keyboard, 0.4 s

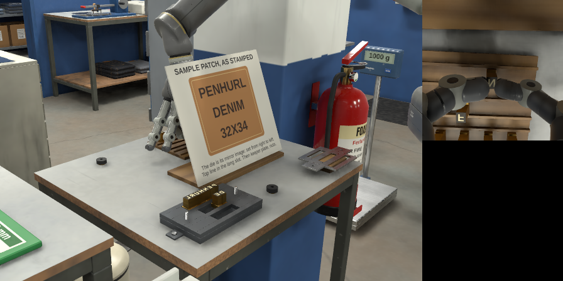R -39 408 1103, 17 97 -17, -71 0 -70, 5, tips 0 -16 158, 30 113 166, 0 12 161, -30 116 165. Base. Camera 446, 0 35 94, 100 -1 0

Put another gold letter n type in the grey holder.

> a6 r23 w5 x5
